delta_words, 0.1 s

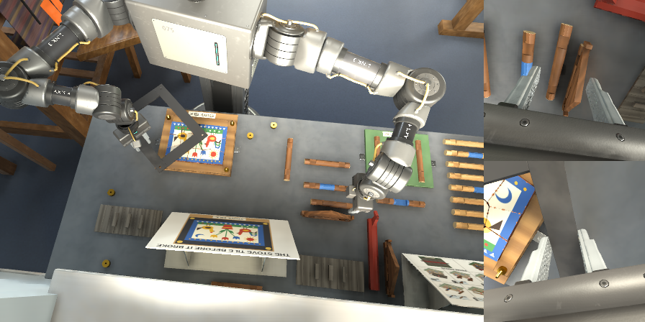R -353 1085 472, 7 99 -9, -75 -1 -66, 37. L 375 1057 257, 0 100 0, -10 0 -99, 63. Base. Camera 1179, 1 94 35, 100 -1 0

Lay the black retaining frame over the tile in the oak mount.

R right 67 up 1 near 21 ccw 15 tipright 1 close 12 L right 0 B500500500
